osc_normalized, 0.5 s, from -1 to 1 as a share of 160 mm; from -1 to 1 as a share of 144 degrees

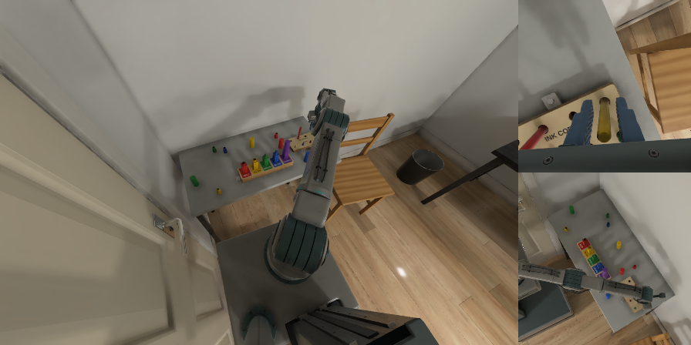R 655 -446 61, 13 -5 -99, -28 -96 1, 26. Base. Head -19 55. Camera -8 127 775, 54 -18 -82, -32 -95 0

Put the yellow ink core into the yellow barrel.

[-0.019, 0.004, 0.240, 0.002, 0.001, -0.002, 0.52, 0.000, 0.000, 0.000, 0.000, 0.000]
